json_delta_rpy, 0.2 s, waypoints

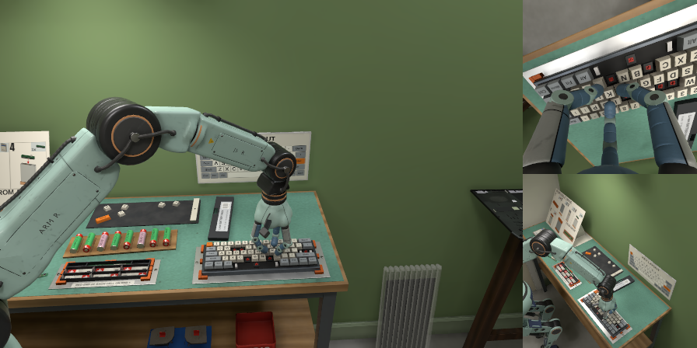R 394 -433 49, 0 0 -100, 61 79 0, 22, tips 0 -19 147, 16 10 147, -16 9 146. Base. Camera -372 -505 716, 86 11 -50, 14 -99 1

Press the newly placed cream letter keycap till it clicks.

{"arm": {"position": {"x": 0.0, "y": 0.0, "z": 2.0}, "grip": 0.09, "thumb": {"thumb_x": 0.0, "thumb_y": 5.1, "thumb_z": 0.0}, "index": {"index_x": -5.0, "index_y": -3.0, "index_z": 0.0}, "middle": {"middle_x": 3.0, "middle_y": -2.0, "middle_z": 1.0}}}
